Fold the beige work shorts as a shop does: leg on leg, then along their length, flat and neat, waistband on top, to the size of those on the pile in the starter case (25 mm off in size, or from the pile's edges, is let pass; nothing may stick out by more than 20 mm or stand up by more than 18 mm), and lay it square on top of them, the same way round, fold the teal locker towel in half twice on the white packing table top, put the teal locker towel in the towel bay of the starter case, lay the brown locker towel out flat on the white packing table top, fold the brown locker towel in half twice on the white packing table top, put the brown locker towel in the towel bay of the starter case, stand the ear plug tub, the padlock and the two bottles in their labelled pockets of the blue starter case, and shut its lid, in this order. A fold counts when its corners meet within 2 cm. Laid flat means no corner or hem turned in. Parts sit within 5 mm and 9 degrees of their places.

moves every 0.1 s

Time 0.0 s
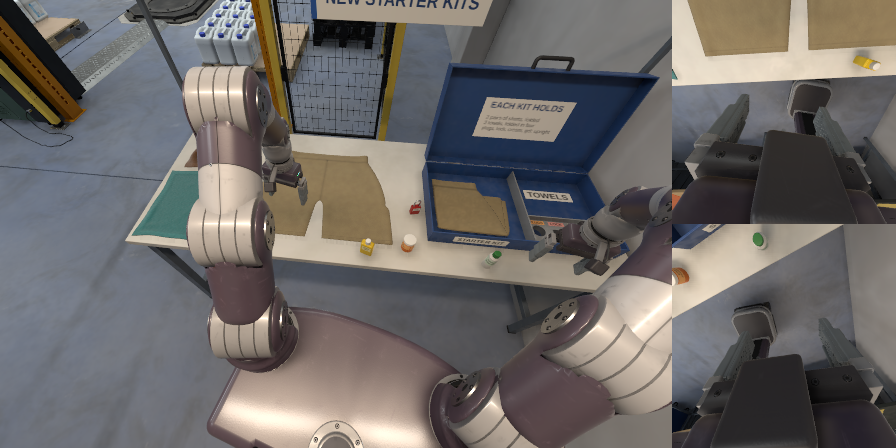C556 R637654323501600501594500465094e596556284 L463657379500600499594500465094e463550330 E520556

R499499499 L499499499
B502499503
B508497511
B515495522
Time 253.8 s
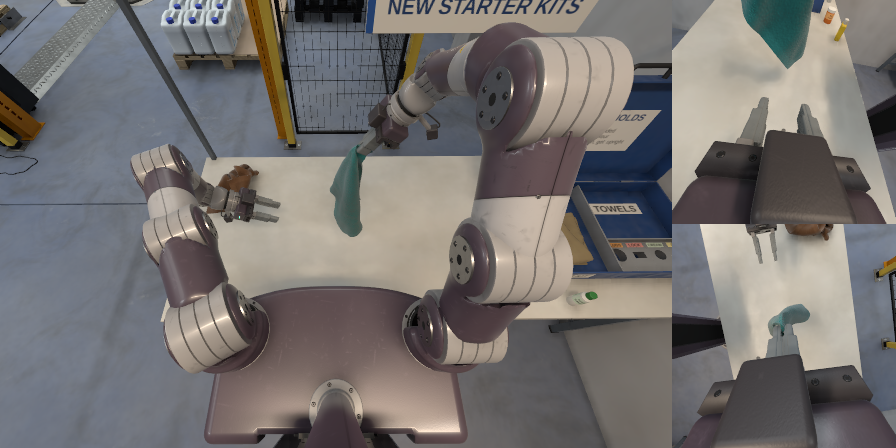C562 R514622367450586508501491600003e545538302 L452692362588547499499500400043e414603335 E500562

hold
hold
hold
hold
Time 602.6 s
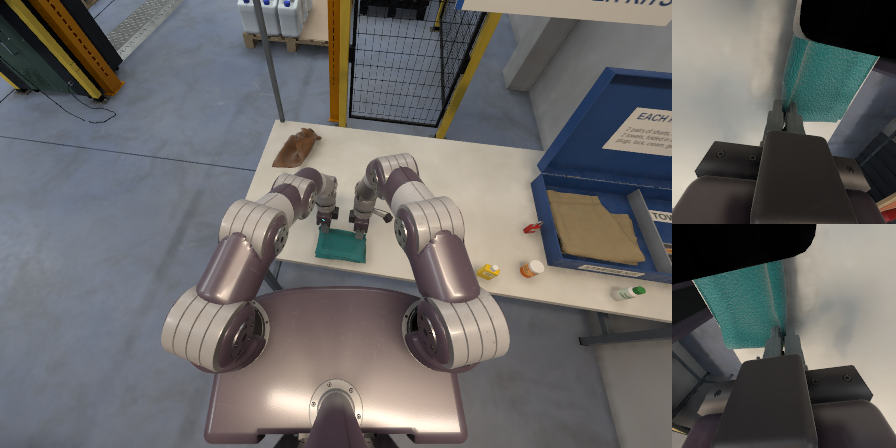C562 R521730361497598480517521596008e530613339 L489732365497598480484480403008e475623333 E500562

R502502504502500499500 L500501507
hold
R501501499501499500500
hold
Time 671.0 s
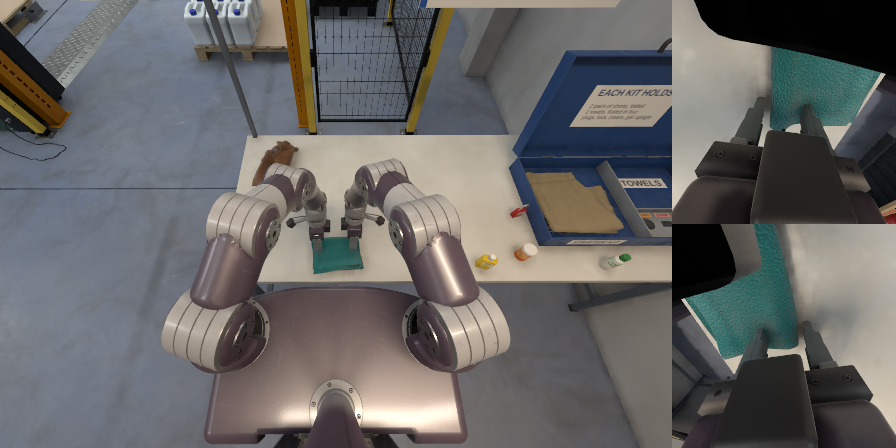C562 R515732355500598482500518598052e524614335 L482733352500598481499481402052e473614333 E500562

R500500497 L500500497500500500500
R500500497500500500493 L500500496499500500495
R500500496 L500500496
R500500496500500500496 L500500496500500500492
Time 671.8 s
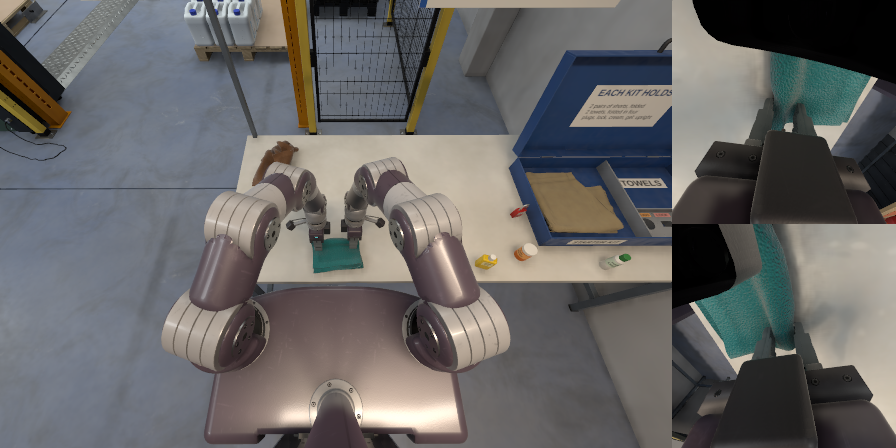C562 R514732353500599483501517599030e523612335 L482733350500598483499483402031e473612332 E500562

R501500495502500500500 L500499496503500500500
R501500495503500500493 L500500495503500500495
R500499495503500500500 L500500495503500500500
R500500495503500500493 L499500496503500500494
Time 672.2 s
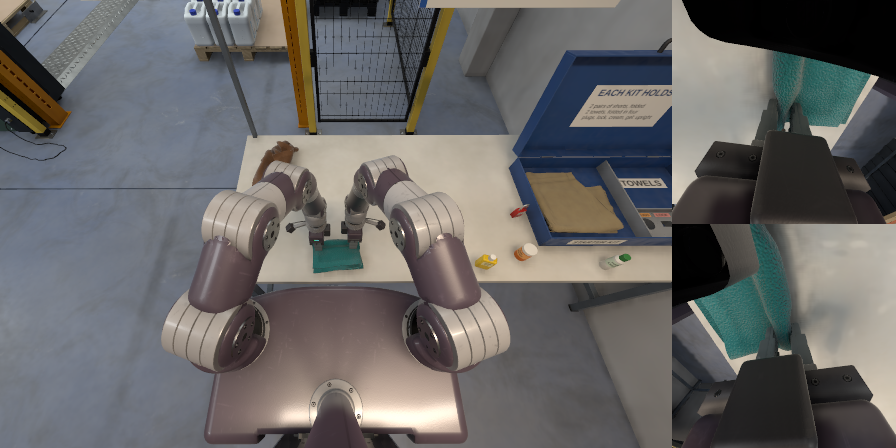C562 R514731352500599487501513599021e523610334 L482732349500599487499487401021e474610331 E500562

R500500495 L499500496502500501500
R500500495502500500493 L500500496502500501495
R501501495502500500500 L500500496502500500500
R501501496502500499493 L499501496502500500494
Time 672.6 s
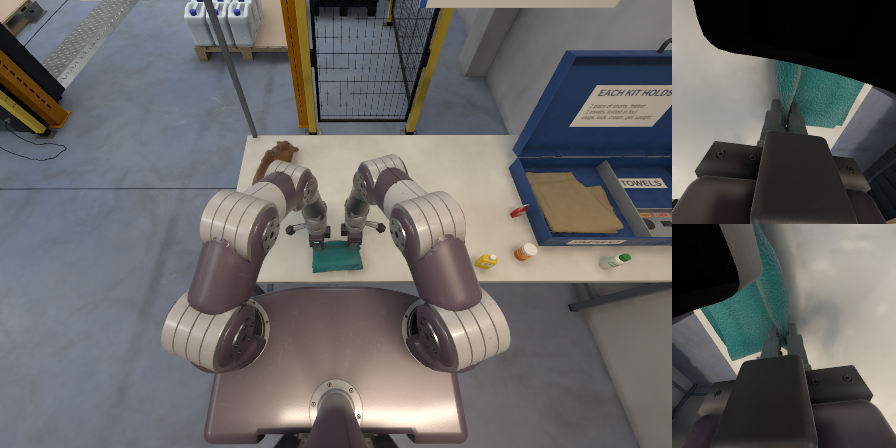C562 R514731351499600490501510600013e522609333 L482732348500600490499490400013e474609330 E500562

R501500496501500499493 L499501496502500500494
R501501497500500500495 L500501497501500500495
R501502497500500500495 L500501497500500500495
R501502498500500500495 L499501497499500500495
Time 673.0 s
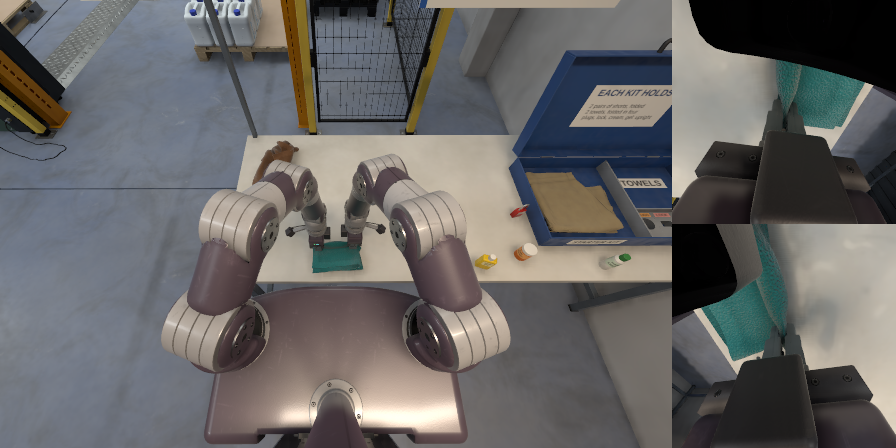C562 R514731351500600492500508600009e522608333 L482732347500600492499492400009e475608330 E500562

R501501498
L499501498500500501500
hold
hold
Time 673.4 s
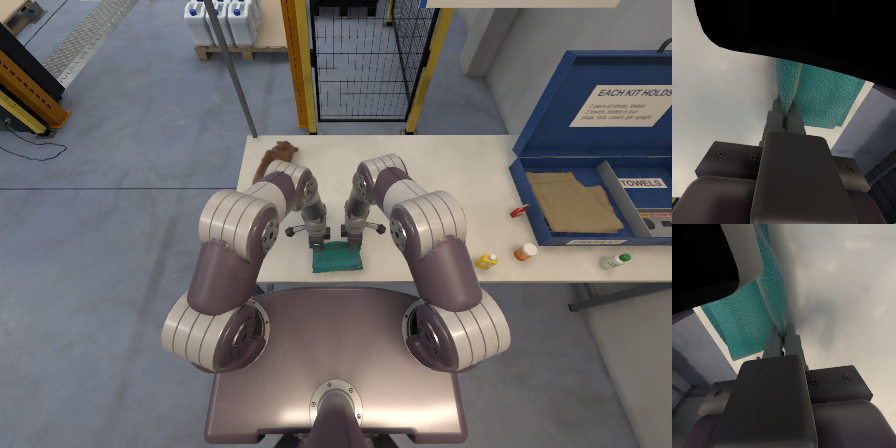C562 R514731351499600492500508600009e522608333 L482732347500600492499492400009e475608330 E500562

R501495497 L500494497
R501487496 L500487496
R501481495 L500481496
R500477495 L500477495
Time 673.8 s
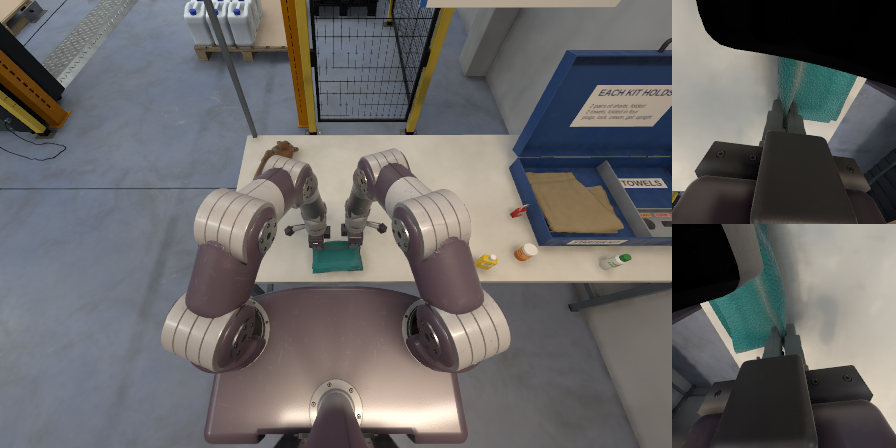C562 R514726349499600492500508600009e522603332 L482727346500600492499492400009e475603329 E500562

R500475493 L500474494
R500473491 L500472493500500500500
R500471490500500499500 L500471491
R500470488 L500470489500500500500
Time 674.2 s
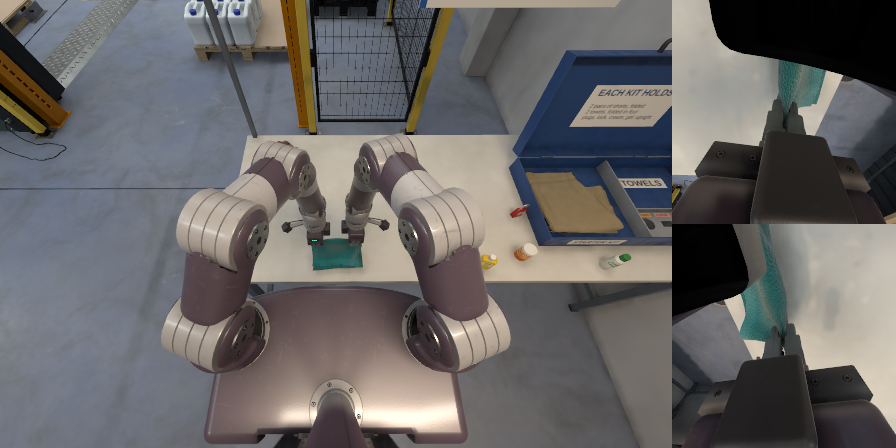C562 R514714346500600493500507600009e522591330 L482715343500600493499493400009e475591326 E500562

R500470487500500500500 L500470488
R500469487501500500500 L500469488501500500500
R501469487 L500469489
R502470487500500500500 L501470489
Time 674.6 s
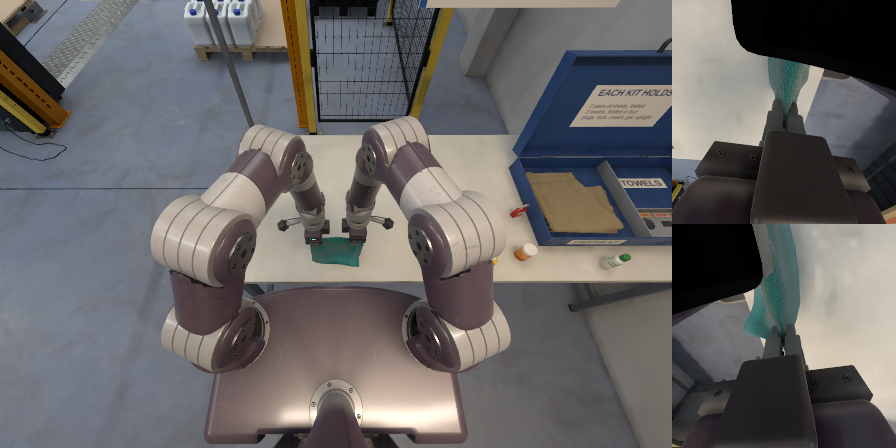C562 R514701341500600494500506600009e522577324 L482702339500600494499494400009e474578321 E500562

R502472489501500500500 L503472489501500500500
R503473490 L503473490
R504475490 L503475491501500500500
R504478490501500500500 L504477491
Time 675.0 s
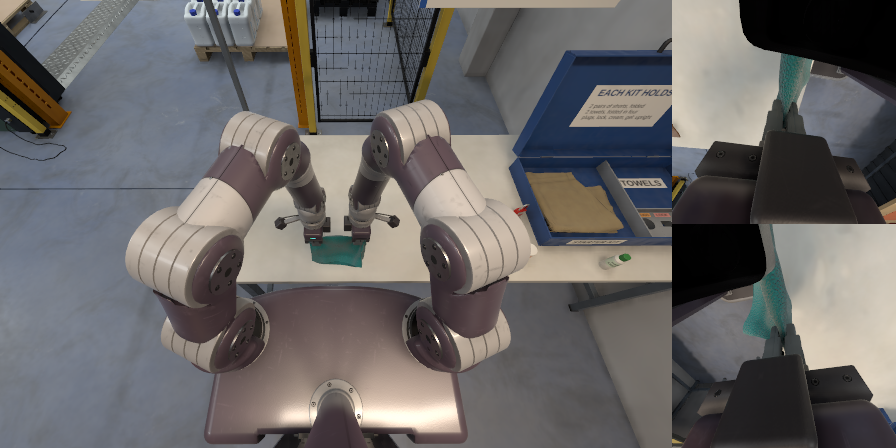C562 R516689337500600496500504600009e524566318 L484690335500600496499496400009e473567314 E500562

R503481492 L503481492
R503485494 L502485494501500500500
R502492496 L502491497
R500497498
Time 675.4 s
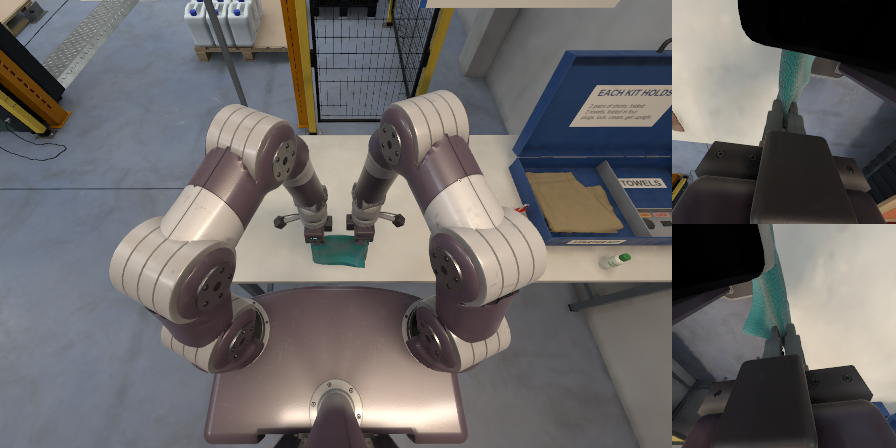C562 R517683334499600497500503600009e526560314 L485683333500600497499497400009e473561310 E500562

hold
hold
hold
hold
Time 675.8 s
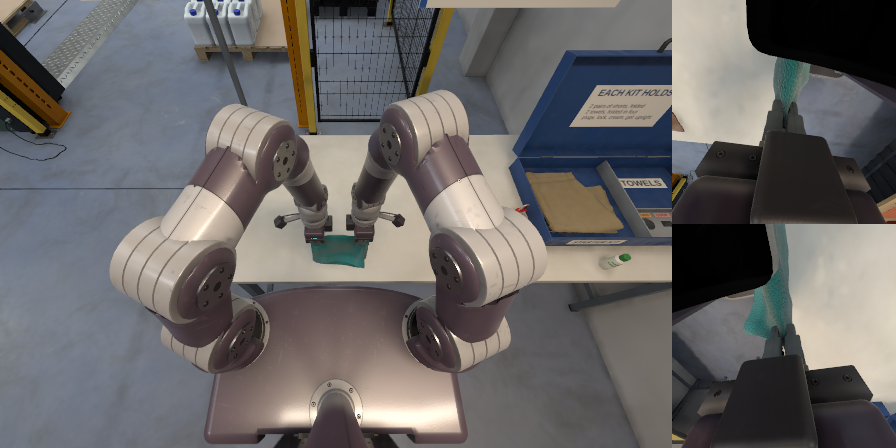C562 R517683334500600496500504600009e526560314 L485684332500600497499497400009e473561310 E500562

B500498500
B501494500
B502490500
B503486500
